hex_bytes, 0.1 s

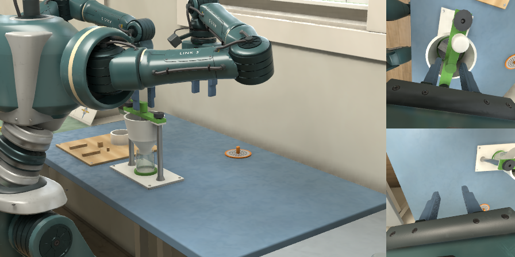R 23 365 1578, 0 100 0, -72 0 70, 46. L -143 447 1754, 1 100 -1, 81 0 59, 38. Base. Camera 658, 0 28 96, 100 1 0

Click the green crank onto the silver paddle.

800800800800800800953800800800800800800925800800800
